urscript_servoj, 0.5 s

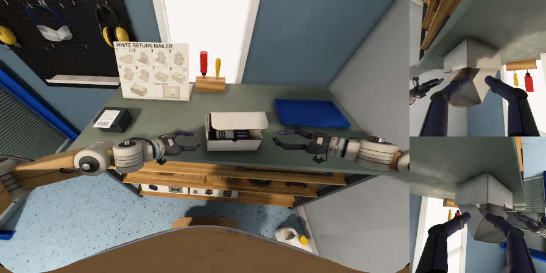R joints -3 73 -12 117 -26 8 -30, 420 -288 120, 60 67 -44, -75 66 0, 26, tips 0 -22 146, 0 21 147. L joints 49 42 -77 126 -11 -41 -23, 415 39 118, 61 -66 -44, 74 67 0, 27, tips 0 22 146, 0 -22 146. Torso joints 520. Base. Head 0 52. Camera 94 -1 532, 62 0 -79, 0 -100 0
servoj([-0.0522, 1.2716, -0.2064, 2.0362, -0.4506, 0.1415, -0.5255]) # right
rq_move(202) # right
set_thumb([0.000, -0.022, 0.146]) # right
set_index([0.000, 0.021, 0.147]) # right
servoj([0.8602, 0.7405, -1.3452, 2.1959, -0.2003, -0.7203, -0.4068]) # left
rq_move(201) # left
set_thumb([0.000, 0.022, 0.146]) # left
set_index([0.000, -0.022, 0.146]) # left
set_torso([0.520])
set_base([0.000, 0.000, 0.0000])
set_head([-0.0003, 0.9014])

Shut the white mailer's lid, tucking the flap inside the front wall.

servoj([0.3680, 1.2584, -0.3116, 2.0582, -0.8051, 0.0996, -0.4669]) # right
rq_move(126) # right
set_thumb([0.000, -0.041, 0.146]) # right
set_index([0.000, 0.040, 0.147]) # right
servoj([0.8599, 0.7409, -1.3452, 2.1953, -0.2000, -0.7192, -0.4071]) # left
set_index([0.000, -0.021, 0.146]) # left
set_base([0.000, 0.000, -0.0001])
